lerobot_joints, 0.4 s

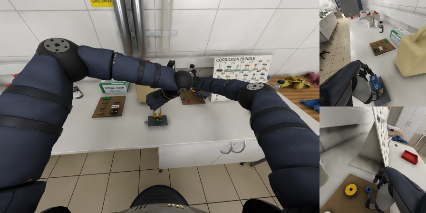R joints 87 21 -120 49 -116 69 -42, 741 -325 27, 37 2 -93, 4 -100 0, 16, tips 17 25 106, 17 69 107, 6 44 74, -10 40 66, -22 39 59. L joints 109 1 -109 92 -91 102 10, 515 2 175, 41 -10 -90, 6 -99 14, 30, tips 15 -15 124, 15 -76 125, 7 -44 66, -10 -41 59, -21 -40 53. Torso joints 680. Base. Camera 130 -3 562, 68 -2 -73, -3 -100 0
{"right_j1.pos": 87.4, "right_j2.pos": 20.7, "right_j3.pos": -120.2, "right_j4.pos": 48.8, "right_j5.pos": -115.7, "right_j6.pos": 69.2, "right_j7.pos": -42.3, "right_grip.pos": 16, "right_thumb_x.pos": 17.1, "right_thumb_y.pos": 25.5, "right_thumb_z.pos": 106.4, "right_index_x.pos": 17.3, "right_index_y.pos": 69.0, "right_index_z.pos": 107.5, "right_middle_x.pos": 5.8, "right_middle_y.pos": 43.5, "right_middle_z.pos": 74.1, "right_ring_x.pos": -9.7, "right_ring_y.pos": 40.0, "right_ring_z.pos": 65.9, "right_little_x.pos": -21.5, "right_little_y.pos": 39.3, "right_little_z.pos": 59.3, "left_j1.pos": 108.7, "left_j2.pos": 0.9, "left_j3.pos": -108.7, "left_j4.pos": 92.4, "left_j5.pos": -91.1, "left_j6.pos": 102.3, "left_j7.pos": 9.5, "left_grip.pos": 31, "left_thumb_x.pos": 15.1, "left_thumb_y.pos": -15.2, "left_thumb_z.pos": 124.1, "left_index_x.pos": 15.1, "left_index_y.pos": -76.1, "left_index_z.pos": 125.2, "left_middle_x.pos": 6.5, "left_middle_y.pos": -43.8, "left_middle_z.pos": 66.4, "left_ring_x.pos": -9.9, "left_ring_y.pos": -40.9, "left_ring_z.pos": 59.0, "left_little_x.pos": -21.3, "left_little_y.pos": -40.2, "left_little_z.pos": 53.5, "t1.pos": 680.3, "forward.pos": 0.0, "left.pos": 0.0, "turn_left.pos": 0.0}

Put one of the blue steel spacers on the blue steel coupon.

{"right_j1.pos": 84.3, "right_j2.pos": 17.5, "right_j3.pos": -119.8, "right_j4.pos": 41.6, "right_j5.pos": -115.2, "right_j6.pos": 66.8, "right_j7.pos": -44.6, "right_grip.pos": 17, "right_thumb_x.pos": 17.1, "right_thumb_y.pos": 25.5, "right_thumb_z.pos": 106.3, "right_index_x.pos": 17.3, "right_index_y.pos": 69.0, "right_index_z.pos": 107.4, "right_middle_x.pos": 5.8, "right_middle_y.pos": 43.6, "right_middle_z.pos": 73.6, "right_ring_x.pos": -9.8, "right_ring_y.pos": 40.4, "right_ring_z.pos": 65.4, "right_little_x.pos": -21.2, "right_little_y.pos": 39.3, "right_little_z.pos": 59.2, "left_j1.pos": 107.9, "left_j2.pos": 0.8, "left_j3.pos": -109.3, "left_j4.pos": 92.6, "left_j5.pos": -91.8, "left_j6.pos": 101.7, "left_j7.pos": 10.0, "left_grip.pos": 16, "left_thumb_x.pos": 15.7, "left_thumb_y.pos": -22.4, "left_thumb_z.pos": 123.5, "left_index_x.pos": 15.7, "left_index_y.pos": -70.1, "left_index_z.pos": 124.5, "left_middle_x.pos": 6.5, "left_middle_y.pos": -43.8, "left_middle_z.pos": 66.8, "left_ring_x.pos": -10.1, "left_ring_y.pos": -40.7, "left_ring_z.pos": 59.5, "left_little_x.pos": -20.9, "left_little_y.pos": -40.2, "left_little_z.pos": 53.5, "t1.pos": 680.3, "forward.pos": -0.2, "left.pos": 0.0, "turn_left.pos": 0.0}
